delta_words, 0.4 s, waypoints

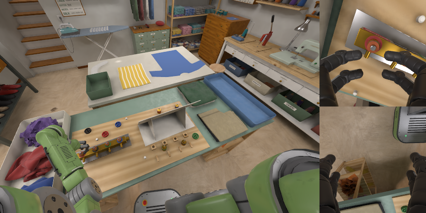R 486 669 47, 0 100 0, -99 0 -10, 126, tips 18 -74 147, 18 74 147, -18 74 147, -18 -74 147. L -486 732 239, 0 100 0, 68 0 74, 33, tips 18 25 130, 18 -25 131, -18 -24 130, -18 24 130. Base. Camera 828, 0 76 65, 100 0 0

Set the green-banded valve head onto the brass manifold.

R right 1 tipaway 0i500500500m500500500r500500500 L up 13 tipaway 0 close 1t500500500i500499500m500500500r500500500 B499500500
